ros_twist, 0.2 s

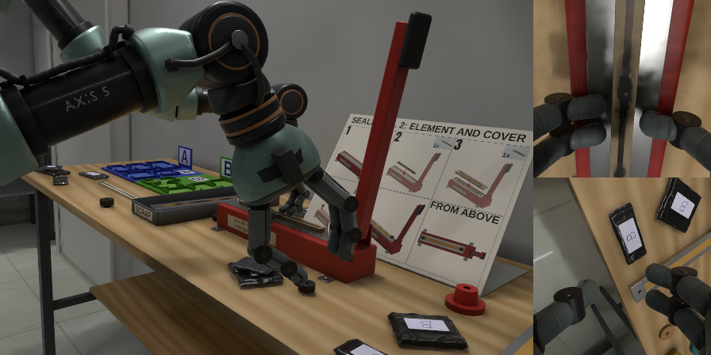R 427 -276 147, 47 -5 -88, 88 2 47, 36, tips 0 -27 146, 12 26 147, -12 26 147. L 579 157 60, 0 0 -100, -95 -31 0, 22, tips 0 21 130, 12 -19 131, -12 -19 131. Base. Camera 193 -683 324, 38 90 -19, 92 -38 4

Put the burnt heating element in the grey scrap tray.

right_twist: {linear: {x: 0.000, y: 0.000, z: 0.000}, angular: {x: 0.00, y: 0.00, z: 0.00}}
right_gripper: {position: 0.036}
right_thumb: {thumb_x: 0.000, thumb_y: 0.000, thumb_z: 0.000}
right_index: {index_x: 0.000, index_y: 0.000, index_z: 0.000}
right_middle: {middle_x: 0.000, middle_y: 0.000, middle_z: 0.000}
left_twist: {linear: {x: 0.000, y: 0.001, z: -0.014}, angular: {x: 0.00, y: 0.00, z: 0.00}}
left_gripper: {position: 0.015}
left_thumb: {thumb_x: 0.000, thumb_y: -0.012, thumb_z: 0.001}
left_index: {index_x: 0.000, index_y: 0.021, index_z: 0.000}
left_middle: {middle_x: 0.000, middle_y: 0.019, middle_z: 0.000}
cmd_vel: {linear: {x: 0.000, y: 0.000}, angular: {z: 0.00}}
